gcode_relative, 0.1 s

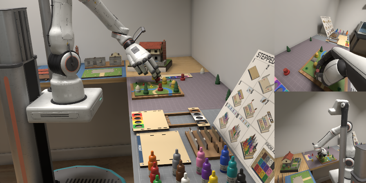R 464 214 62, 46 17 -87, 35 -94 0, 8, tips 22 51 176, 33 83 178, 9 77 177, -15 60 82, -31 59 74. Base. Camera 542 -1332 464, -11 95 -30, 99 10 -5

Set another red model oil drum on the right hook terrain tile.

G91 G1 X0.1 Y-0.2 Z-1.6 A-0.2 B0.7 C0.0 S0.0
